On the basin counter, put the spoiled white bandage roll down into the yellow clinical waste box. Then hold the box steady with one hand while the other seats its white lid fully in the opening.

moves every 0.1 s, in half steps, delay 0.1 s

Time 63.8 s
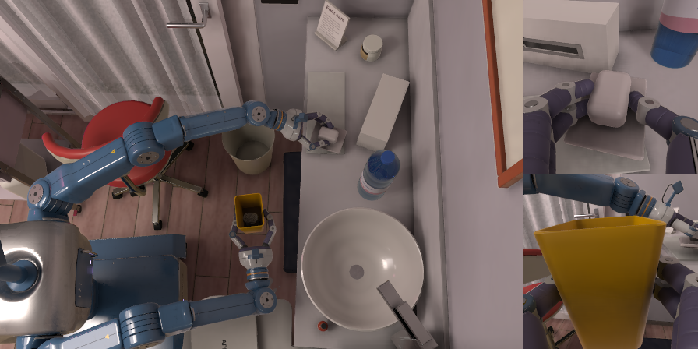C572 R466832325491499600600501509063t500457645i512537646m488536646e398792250 L521833388587547486481508402032t500525645i512475646m488475646e390794368

L439418463501536497500
L435424449499538498500
L431438439500538500500
L429444429500538500500
L429454424498536501500
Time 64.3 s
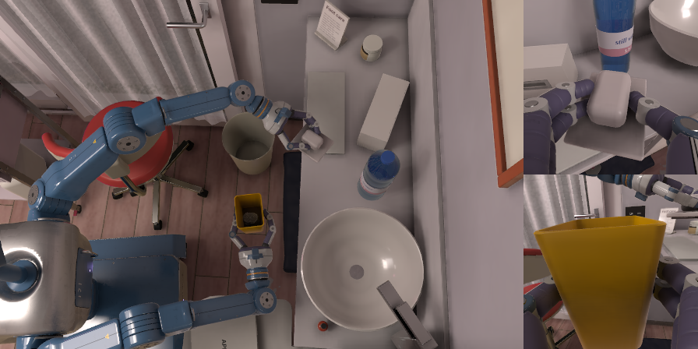C572 R466832325490499600600501510063t500457645i512537646m488536646e398792250 L505813373577546456447509416032t500525645i512475646m488475646e380777372

L427456421498538501500
L428462423500538500500
L428470423500538500500
L425478419500538500500
L425486419500538500500
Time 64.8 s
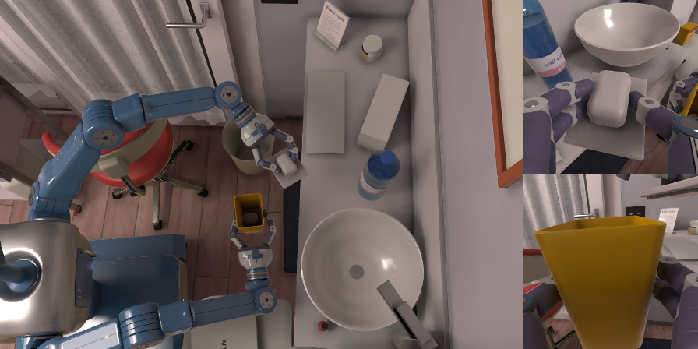C572 R466832325491499600600501510063t500457645i512537646m488536646e398792250 L488804354560546434423509436032t500525645i512475646m488475646e372767371

L423490419501538502500
L424496420499538503500
L425502422498536501500
L439508437500530500500
L452512454500524500500
